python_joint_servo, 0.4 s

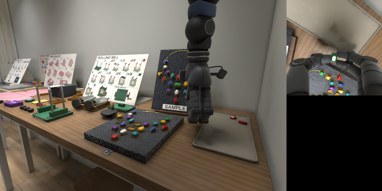R joints -2 99 -109 105 21 -6 -61, -90 -787 47, 0 -1 -100, -83 56 0, 9, tips 0 -17 158, 15 15 160, -15 15 160. Torso joints 946. Base. Camera -388 -424 228, 84 -50 -23, -51 -86 -1
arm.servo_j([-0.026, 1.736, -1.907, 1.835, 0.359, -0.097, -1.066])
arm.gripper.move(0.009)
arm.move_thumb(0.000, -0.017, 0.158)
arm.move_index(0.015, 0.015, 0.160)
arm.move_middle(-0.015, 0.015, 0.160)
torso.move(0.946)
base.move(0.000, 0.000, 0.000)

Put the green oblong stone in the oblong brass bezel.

arm.servo_j([0.011, 1.742, -1.842, 2.018, 0.261, -0.265, -0.855])
arm.gripper.move(0.000)
arm.move_thumb(0.000, -0.011, 0.155)
arm.move_index(0.015, 0.010, 0.157)
arm.move_middle(-0.015, 0.010, 0.158)
